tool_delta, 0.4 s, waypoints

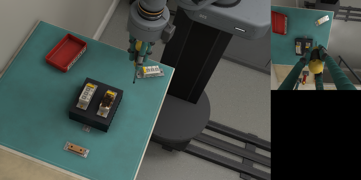R 125 840 658, 0 100 1, 88 0 48, 29. Base. Camera 1915, 11 83 55, 99 -14 0

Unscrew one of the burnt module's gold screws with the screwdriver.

R500500496500500500491
